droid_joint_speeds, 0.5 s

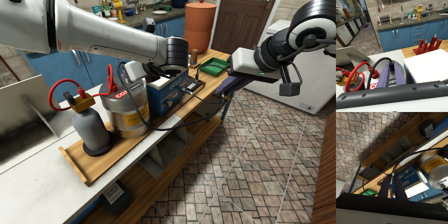R joints 108 60 -95 115 -97 70 -118, 527 -221 243, 50 18 -85, 2 98 22, 17. L joints 116 -3 -121 78 -112 90 117, 633 89 266, 69 52 -50, 61 -79 0, 17. Torso joints 334. Base. Head -5 44. Camera 151 -7 527, 72 -6 -70, -9 -100 0

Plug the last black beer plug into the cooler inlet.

[0.00, 0.01, 0.00, 0.01, 0.00, 0.00, 0.00, 1.00, 0.02, 0.01, 0.01, 0.01, 0.01, 0.01, -0.01, 1.00, 0.001, 0.000, 0.000, 0.000, 0.00, 0.00]
